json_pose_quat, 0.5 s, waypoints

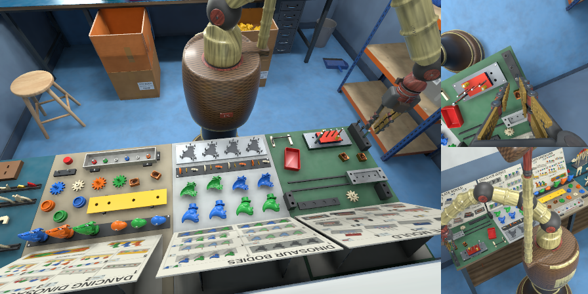R 402 579 127, -1 -2 -100, 41 91 -2, 24. Base. Camera 877 -134 800, -56 10 -83, 14 99 2
{"arm": {"position": [0.402, 0.579, 0.127], "rotation": [0.002, -0.209, -0.978, 0.009], "gripper": 0.024}, "base": [0.000, 0.000, 0.000]}

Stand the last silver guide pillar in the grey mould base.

{"arm": {"position": [0.403, 0.585, 0.128], "rotation": [0.004, -0.207, -0.978, 0.002]}}
